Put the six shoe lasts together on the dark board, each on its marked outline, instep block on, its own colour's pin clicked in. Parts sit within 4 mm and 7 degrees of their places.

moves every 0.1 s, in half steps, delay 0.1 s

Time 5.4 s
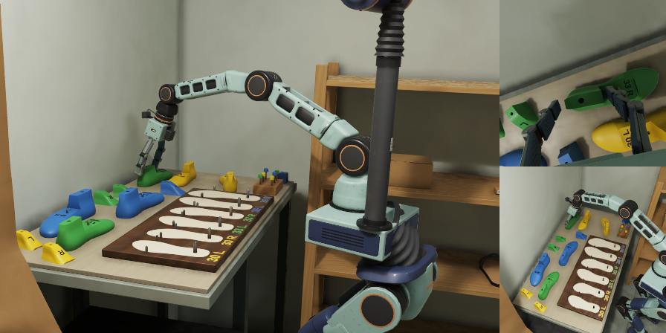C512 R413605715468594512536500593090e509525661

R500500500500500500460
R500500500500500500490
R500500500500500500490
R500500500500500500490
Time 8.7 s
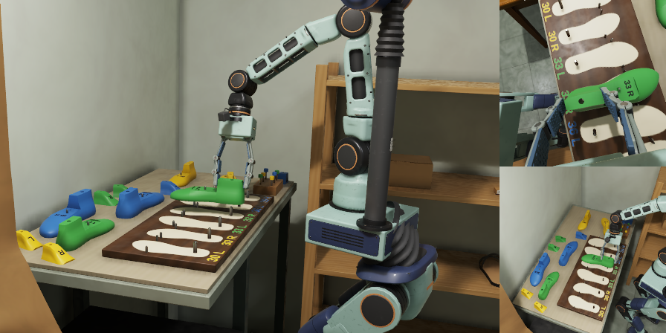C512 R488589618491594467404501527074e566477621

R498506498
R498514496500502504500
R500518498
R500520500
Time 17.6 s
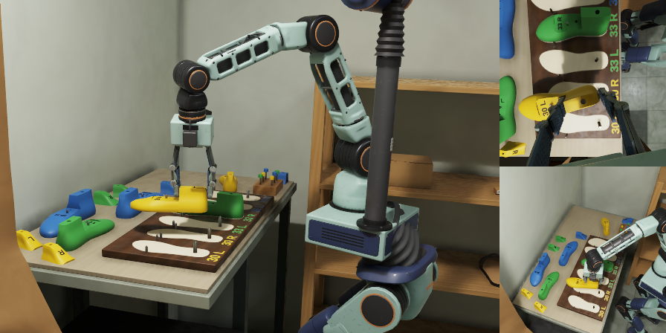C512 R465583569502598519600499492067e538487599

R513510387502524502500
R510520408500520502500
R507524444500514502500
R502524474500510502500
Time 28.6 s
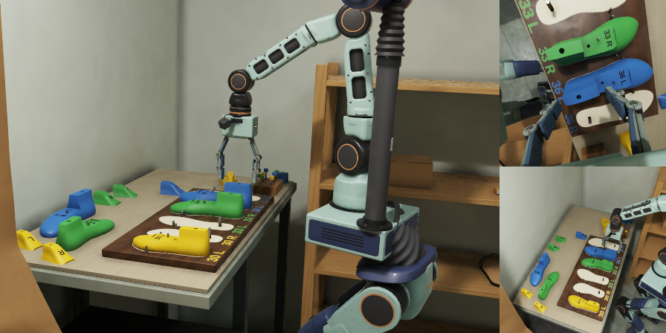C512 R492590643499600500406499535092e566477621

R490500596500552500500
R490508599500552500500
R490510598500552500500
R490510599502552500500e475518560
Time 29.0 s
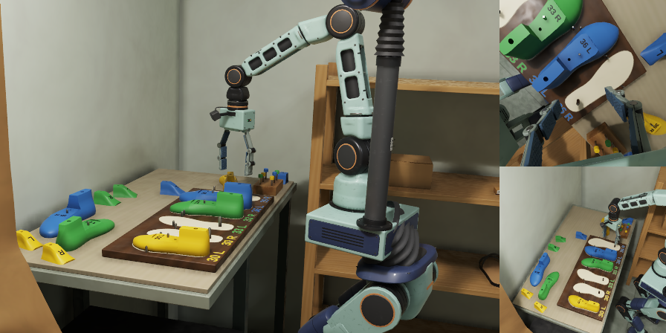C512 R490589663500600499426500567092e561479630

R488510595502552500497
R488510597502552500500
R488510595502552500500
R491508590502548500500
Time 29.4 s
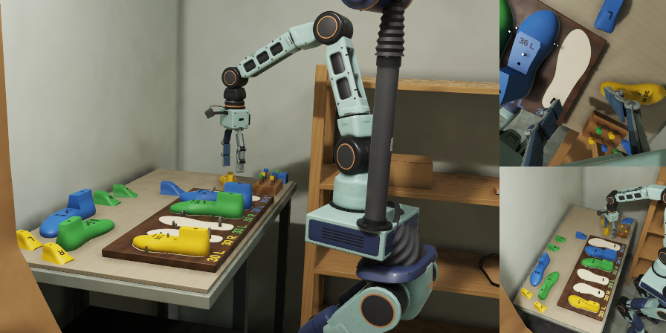C512 R487592685500600499459501591089e555484644

R491508582502542502500
R493506558502530502500
R497502534502518500500
R499500516502510500500
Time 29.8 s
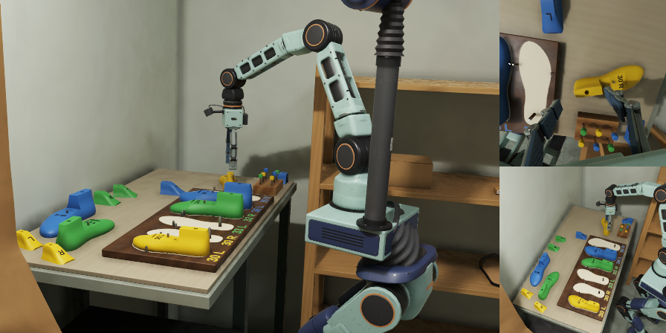C512 R486594702500600499489501599089e550489653

hold
hold
hold
R498516498
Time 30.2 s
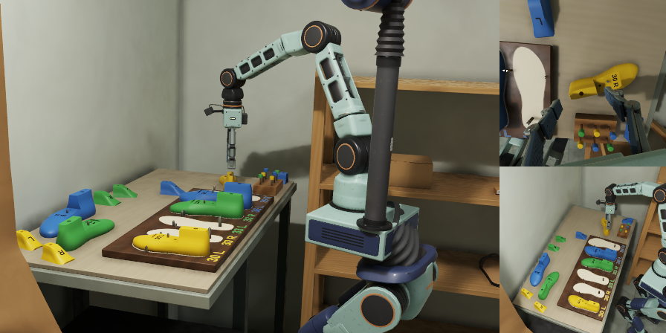C512 R486594704500600500494500600089e549489654

R498534498
R498546498
R500546498
R500538498
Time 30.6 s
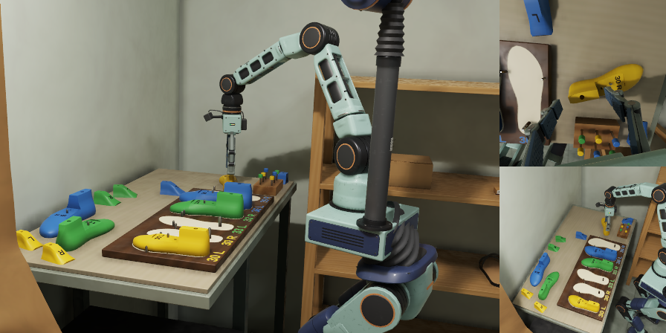C512 R485600704500600500493500600089e548490655

R500524500500500500460
R500512500500500500460
R500506500500500500460
R500502500500500500460
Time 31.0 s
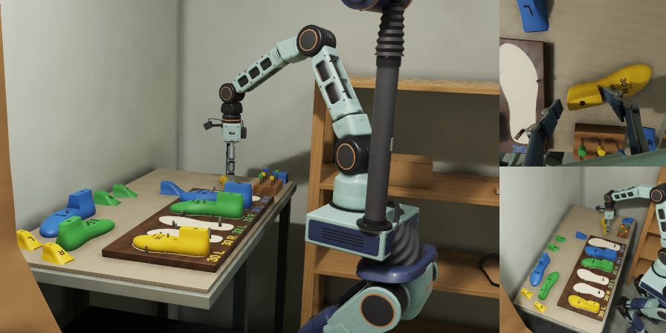C512 R485606704500600500493500600082e546492657

R500500500500500500460
R500500500500500500490
R500500500500500500490
R500500500500500500490
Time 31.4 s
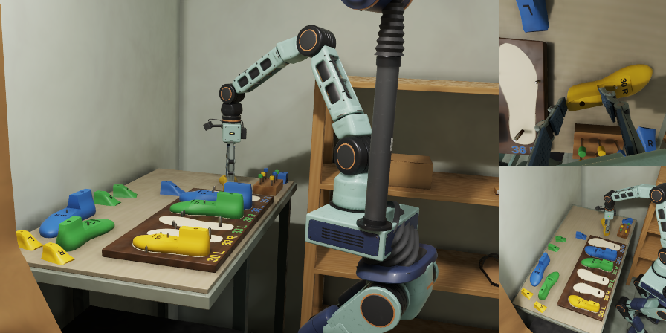C512 R485606704500600500493500600067e546492657

R500496500
R500480500500498500500
R500458496500496500500
R500426480500486500500
R497404458502476500500
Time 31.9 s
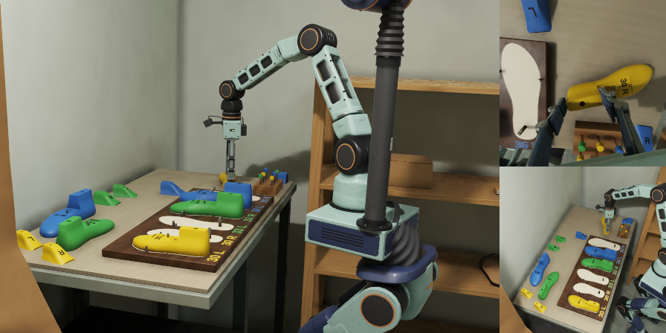C512 R485602703500600499492501600067e548491656

R496408429502472500500
R492428403500472500500
R491452389500472498500
R492468379500470498500
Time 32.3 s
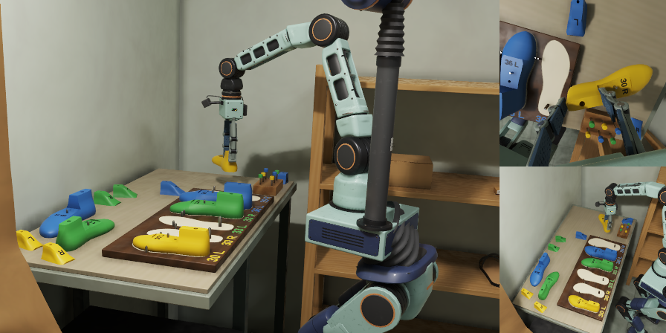C512 R484583689499600500473500596067e554484644

R492480375500470500500
R492488375500472500500
R490494377500472500500
R490496375498472500500
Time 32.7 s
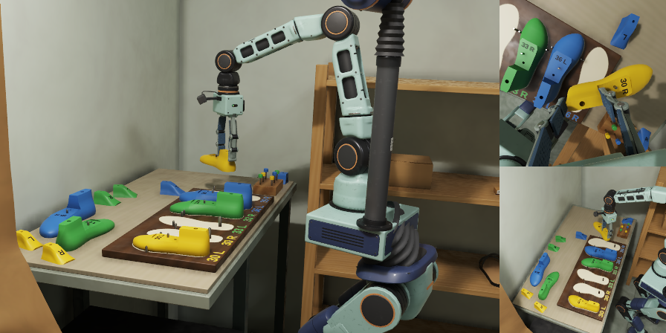C512 R482578662500600501452500588067e559479630

R490498377498472500500
R490498379500472500500
R490498375500470500500
R492496377498470502500
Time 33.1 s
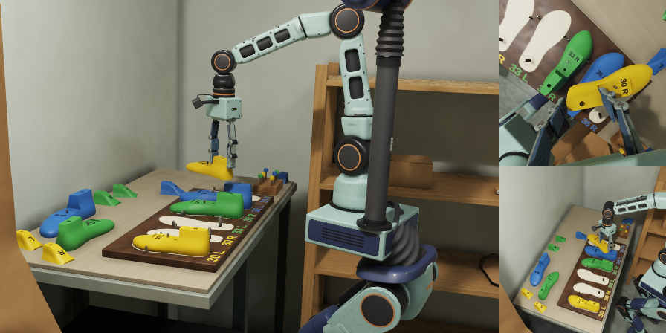C512 R480578634501600500434500575067e562478623

R490496375498472502500
R490498377500472500500
R490498375500470500500
R490500375498470502500
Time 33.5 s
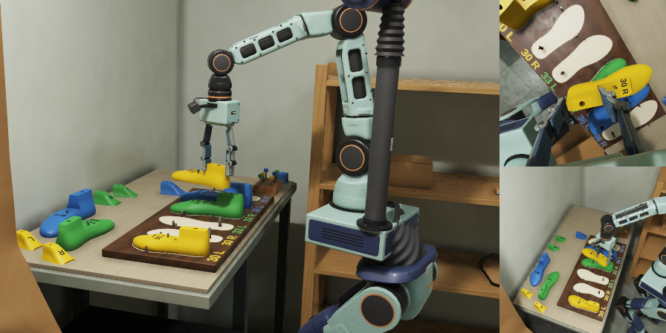C512 R478578607501600501419500559067e559478620

R490508377498472502500
R492520381498472500500
R492536399498474502500
R494548425498478502500e440524501
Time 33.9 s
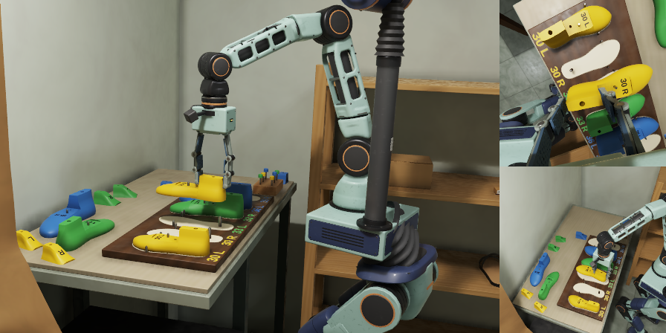C512 R476580580501600501408501539067e548481620

R495542459498486502500
R497530486498492502500
R500516498
hold
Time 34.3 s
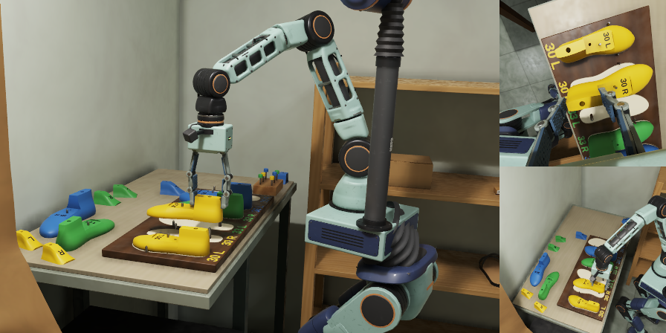C512 R475589569500600500404500528067e538485621

hold
hold
hold
R500508500502500502500
R502518500504498502500
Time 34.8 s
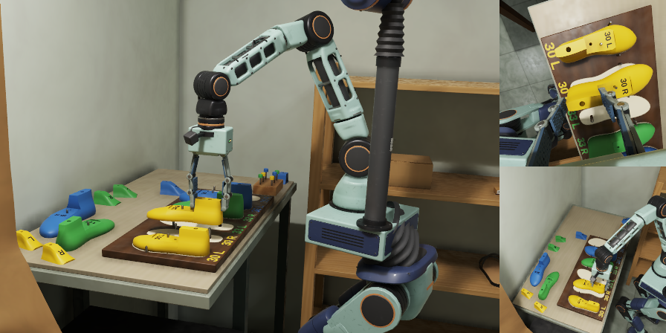C512 R475590570500600499404500527067e538485621

R502522500
R500522500
R500528500
R500534500
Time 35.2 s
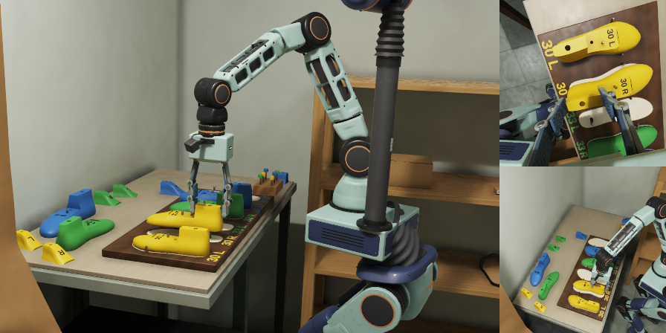C512 R475595570500600501404499527067e536486620

R500528500
R500518500
R500510500
hold
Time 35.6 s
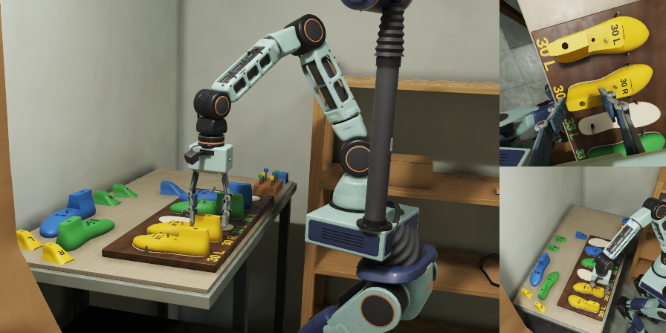C512 R475601570500600501404499526067e533488620

hold
R500504500500502502516
R500500500
hold
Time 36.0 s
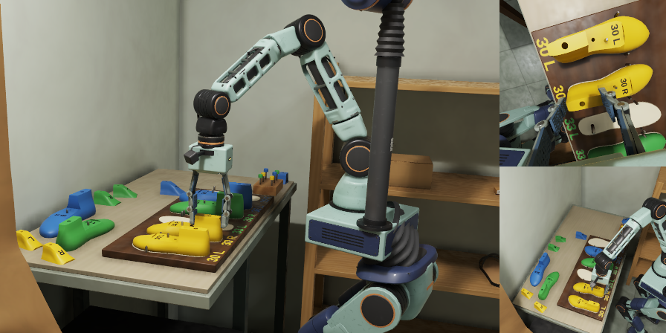C512 R475601570500600500404500527070e532488620

R502496500
R500494500
R500488500
R500476500
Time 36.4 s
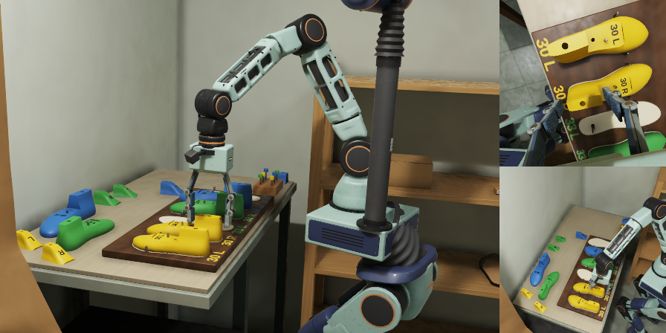C512 R475600570499600501404499527083e533488620

R500464500
R502448500
R502438498
R500448500
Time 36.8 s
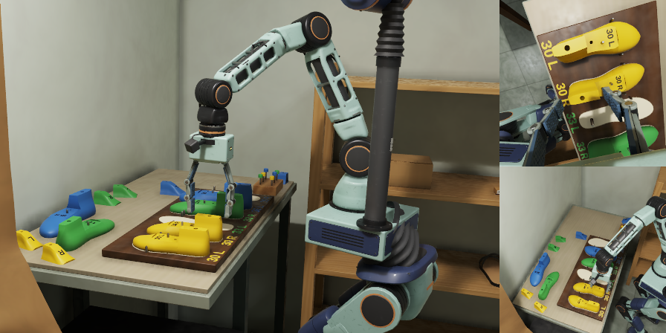C512 R475593570499600501404499527083e537485620

R500468500
R500486500
R500496500
hold
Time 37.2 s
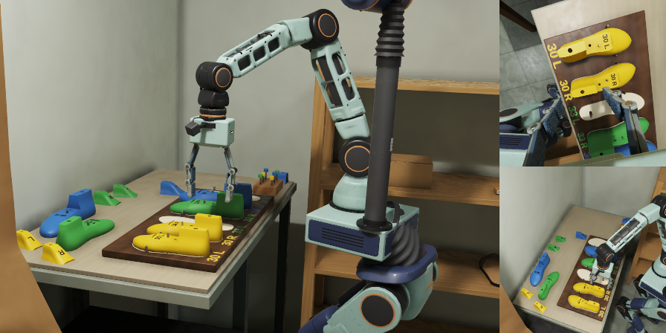C512 R475585569499600501404499527083e541484620

hold
B499501500
B497505500
B495510500
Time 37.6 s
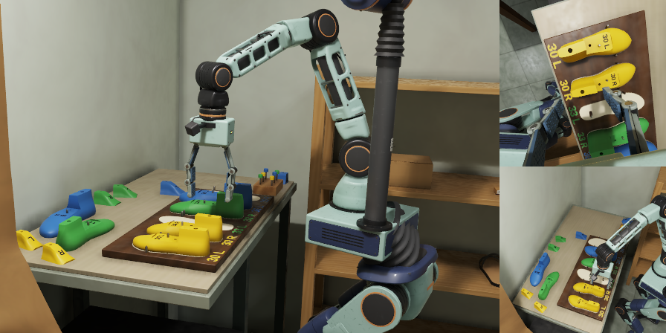C512 R475585569499600501404499527083e541484620

B493516500
B492521500
B490525500
B488529500
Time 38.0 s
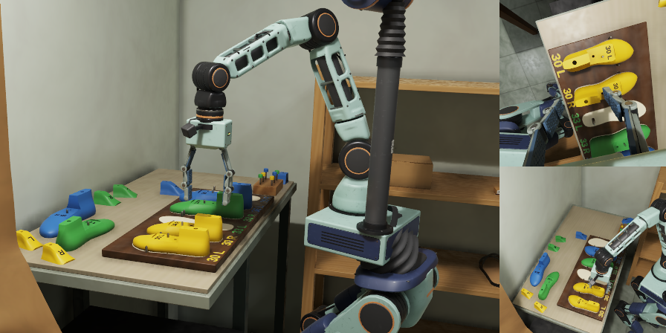C512 R474585561499600500404499527083e540484613

B486533500
B486534500
B486535500
B486535500
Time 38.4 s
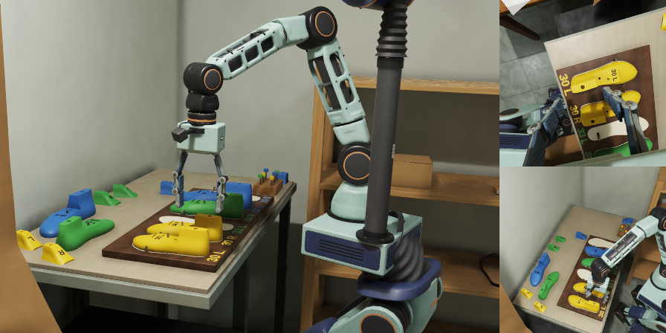C512 R470585546499600501404499527083e536484598

B485536499
B486534499
B487532500
B488529500
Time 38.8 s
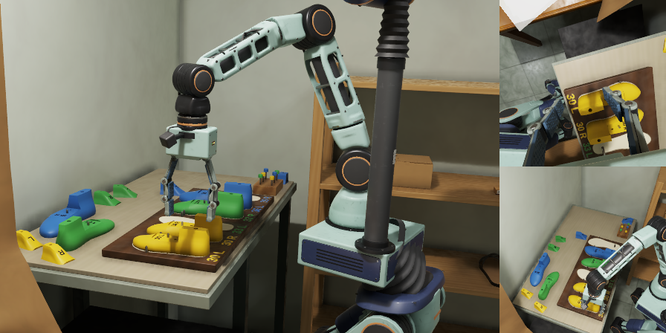C512 R466585530499600501404499527083e532484582

B489525500
B491521500
B493516500
B496511500
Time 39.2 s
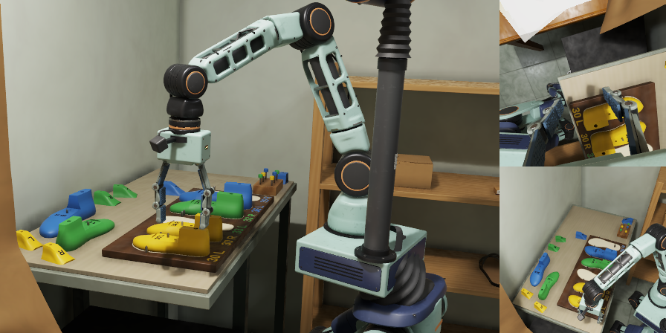C512 R464585518499600501404499527083e530484570

B498505500
hold
hold
hold
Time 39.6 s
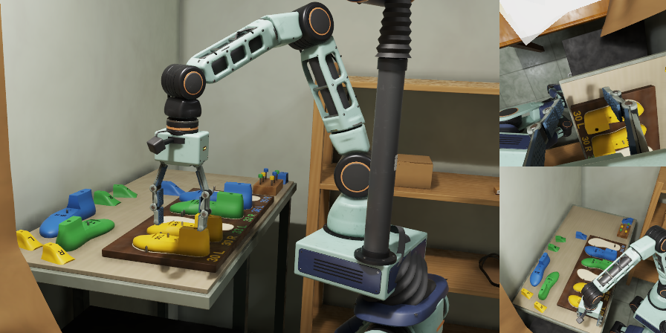C512 R463585517499600501404499527083e529484567

hold
R481502508502492502500
R456504520503482506494
R423510536505468508500
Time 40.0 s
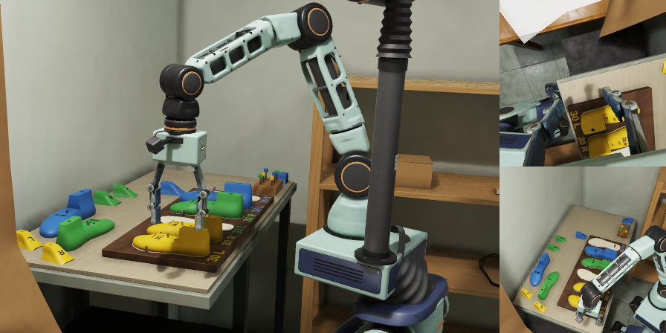C512 R460585518498600501403497523083e528484567

R396512548509456513489
R383514555511452515500
R379514556513452515495
R379514556515450515500
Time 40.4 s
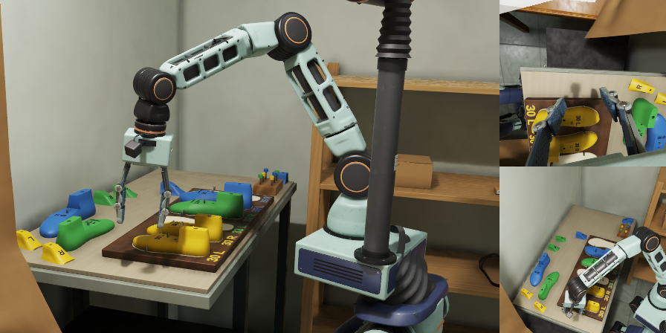C512 R438588528488599506401488490070e517490571

R379514554517450513496
R379512554519452514500
R377512556521452514495
R379512556521452514500
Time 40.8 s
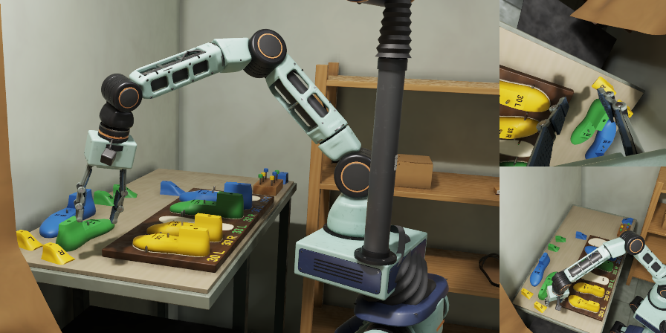C512 R411591541476596512413484453061e504500574

R381512552523452514495
R377514556525452512500
R381516554525454510500e446572502
R396524548525458510500e454570498
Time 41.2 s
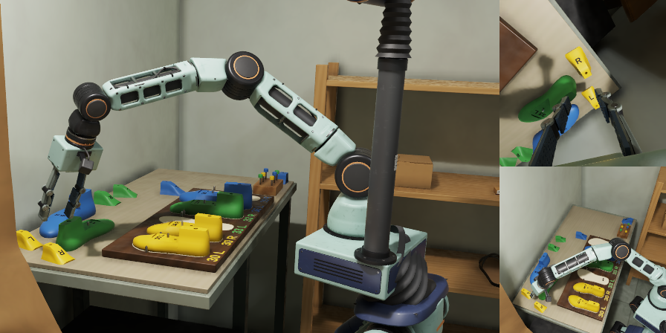C512 R385594553464592517437490423053e492514575

R412530539523464510500
R442532525517474507500
R471526510510484505497
R490512501
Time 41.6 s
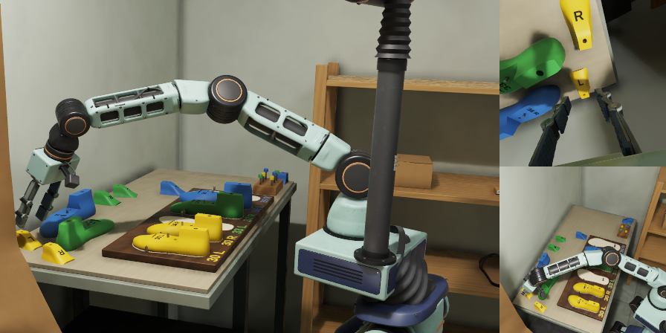C512 R369601561456588520457500410053e483528574

hold
R500502500500500502500
R500500500
hold
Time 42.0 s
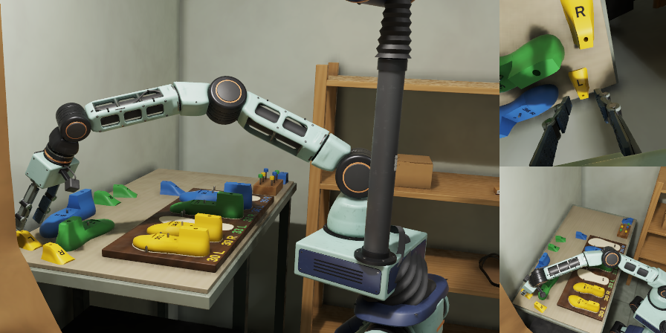C512 R369602561455587520459500409050e483528574

hold
hold
R496514504
R489528507
R483540509
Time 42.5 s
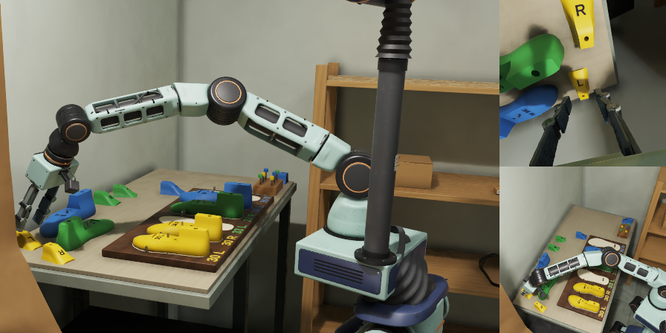C512 R368604561455587520459500409050e483529574

R483538507
R486530505
R490520505502500502460
R494510501502498502460
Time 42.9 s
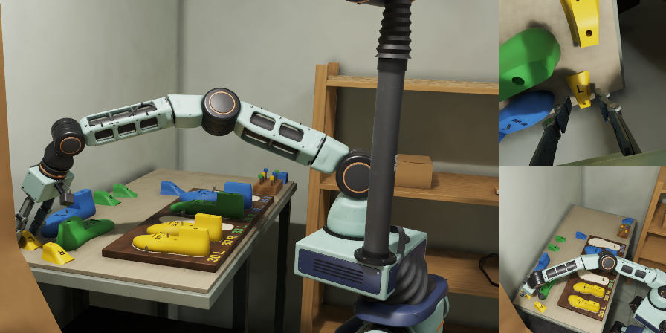C512 R365611563455587520459500409050e480535573

R498504500500498500460
R500502502500500500462
R500502502
hold
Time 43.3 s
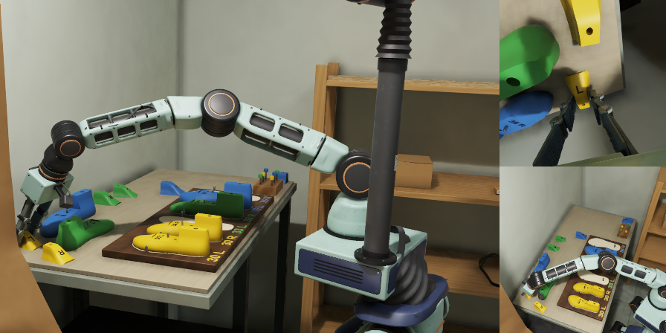C512 R364612563454586520460500408030e480536573

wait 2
R500500500
R500484500496504498500
R504466500492510497500
R510450499484526497500
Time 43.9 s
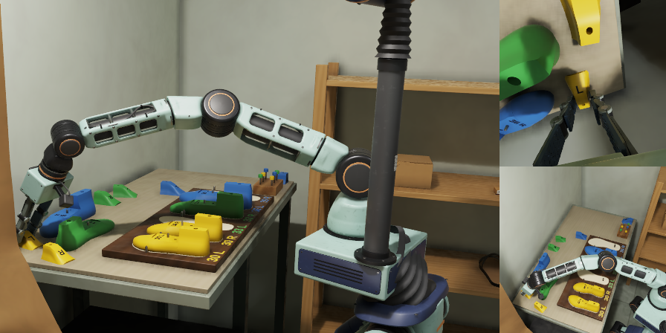C512 R364611563455587520459499409030e480536573

R520444496476542494500
R533450495475548492500
R543456493475550492500
R549464492477550490500
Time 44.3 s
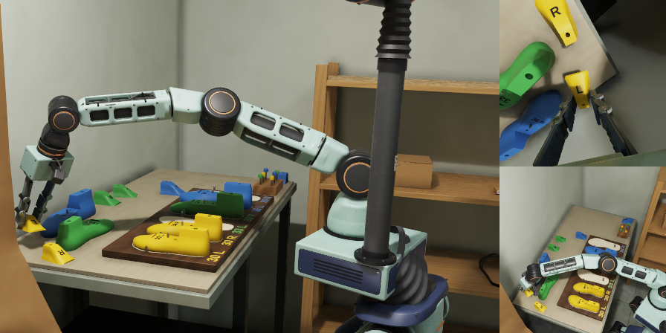C512 R368600562463591517435488425030e480534570

R555470492477550488500
R557478491479550488500
R561482493481552488500
R561486491483552489500
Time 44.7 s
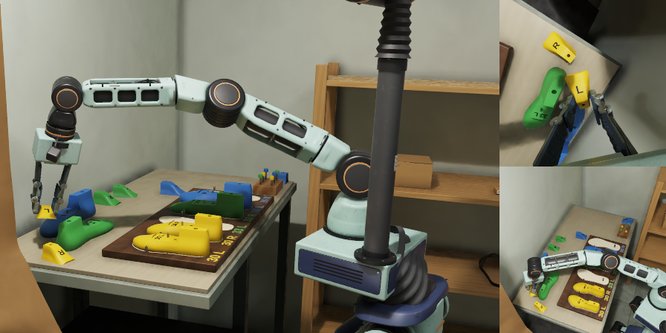C512 R380593560476596513411483457030e482529571

R561488491483552487500e516476519
R561490491485552487500e512480519
R561492493489554485500
R563494491489554485500
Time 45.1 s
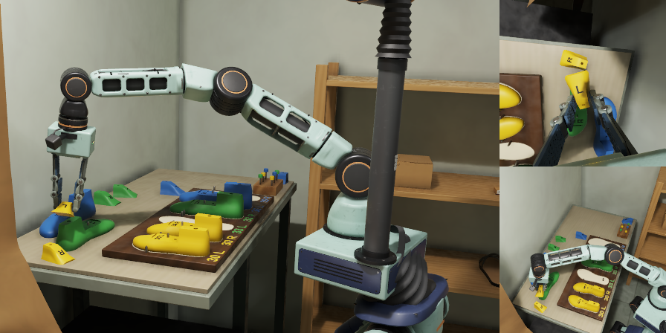C512 R393590558489599508401489497030e486522575

R561494491491552485500
R563494493493552483500
R563494489496554482500
R563492491497554482500
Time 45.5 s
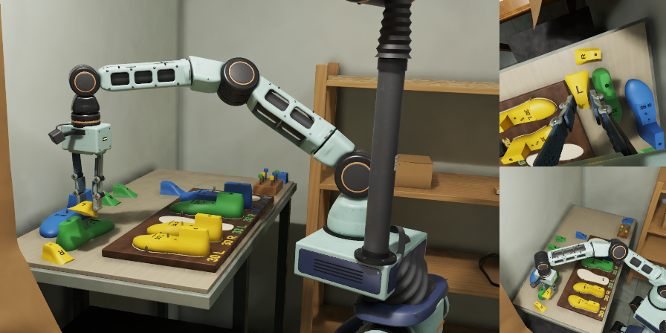C512 R407588556502600503407501537030e490517577

R561494491497554482500
R561494491499554482500
R561494491501552482500
R563494491506552480500
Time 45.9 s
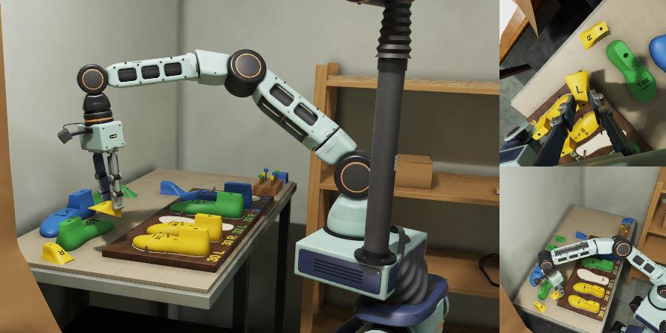C512 R420587554516599498431512571030e494512578

R561492491506552478500
R561494491508552479500
R561494491510552479500
R563498491512552479500e516484505
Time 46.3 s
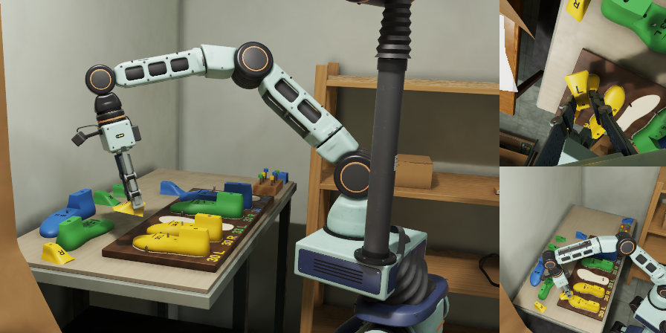C512 R434586552529596494467516593030e498507578

R561500491512550477500
R561506491512548477500
R555514491514546477500
R537520495514536481500
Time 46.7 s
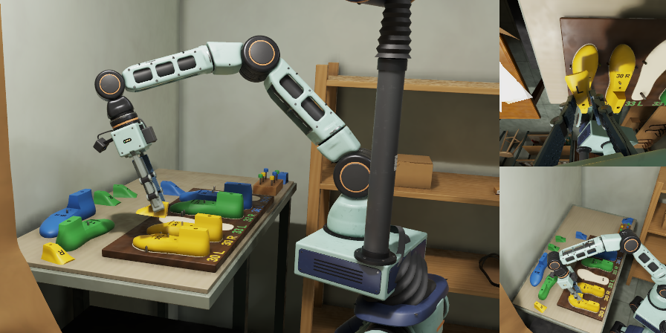C512 R448586550541590489507509599030e502503579

R518520497509524487500
R506514499505512492500
R502504498502504498500
R500500500
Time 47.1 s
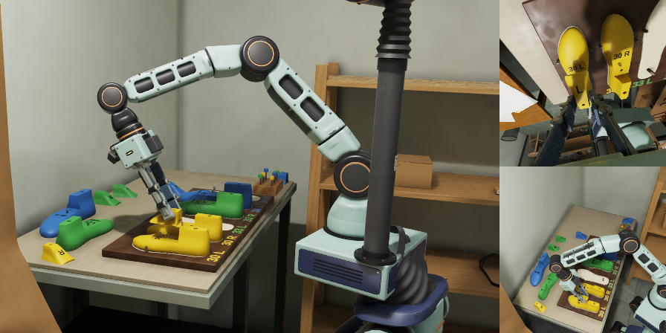C512 R453590549549586486527500596030e501504578

hold
hold
hold
R500514500
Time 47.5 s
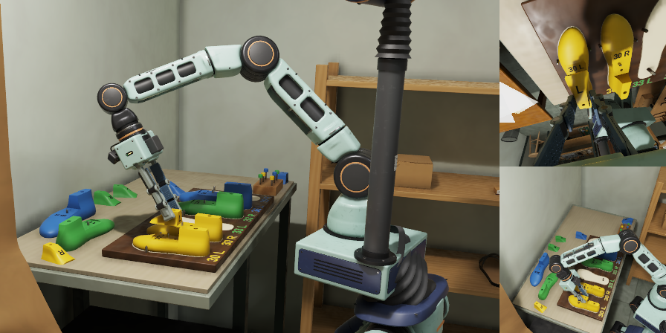C512 R453590549548587487527500596030e502504578

R502528500
R504532498
R504528498
R502524500
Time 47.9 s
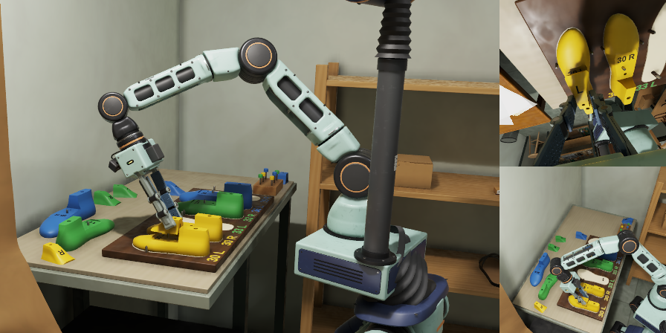C512 R454595549548586487527500596030e501505579

R500520500
R500518500
R500514500
R500508500
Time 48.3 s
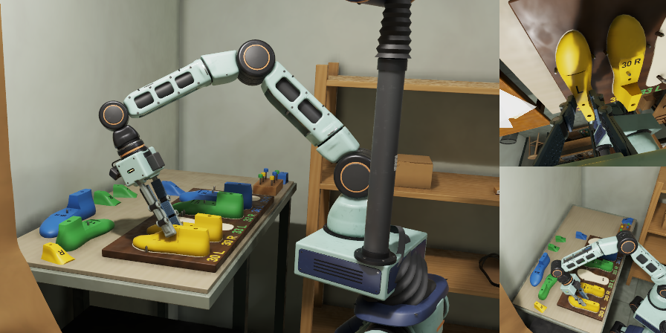C512 R454599549548587486527500596030e499506579

hold
R500508500500500500500
hold
R500506500500500500517
R500504500
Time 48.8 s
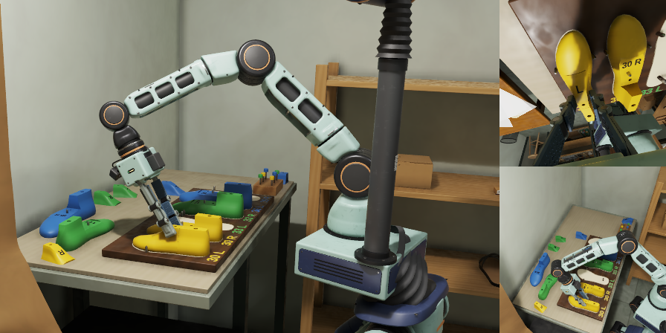C512 R454599549548587486527500596030e499506579

R500500500
hold
R498494500
R496494500
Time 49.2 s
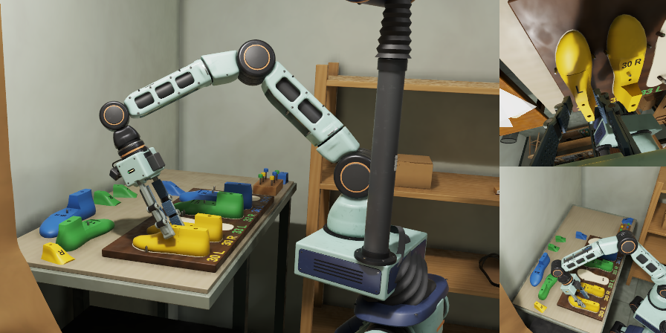C512 R454599549548587486527500596047e500506579

R494490501
R490480503
R479470506500500502510
R449466512503500510500
